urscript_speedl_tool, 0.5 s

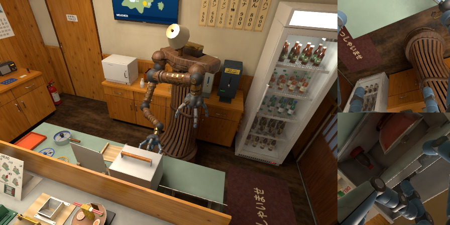R -135 1179 1002, -29 26 -92, -8 -97 -25, 0, tips 0 34 122, 76 1 179, 0 32 179, -74 1 180. L 189 777 1015, 0 100 1, -99 0 -10, 195, tips 0 110 179, 110 0 179, 0 -110 179, -110 0 179. Base. Camera 1319, 2 60 80, 100 -3 0

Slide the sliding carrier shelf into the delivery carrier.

speedl(in_tool([-0.002, 0.028, 0.092, 0.00, 0.00, 0.00]), a=5) # right
rq_move(255) # right
set_thumb([0.000, 0.000, 0.000]) # right
set_index([-0.009, -0.006, 0.000]) # right
set_middle([0.000, 0.000, 0.000]) # right
set_ring([-0.004, -0.006, -0.005]) # right
speedl(in_tool([0.000, 0.000, 0.000, 0.00, 0.00, 0.00]), a=5) # left
rq_move(0) # left
set_thumb([0.000, 0.000, 0.000]) # left
set_index([0.000, 0.000, 0.000]) # left
set_middle([0.000, 0.000, 0.000]) # left
set_ring([0.000, 0.000, 0.000]) # left
set_base([0.000, 0.000, 0.000])
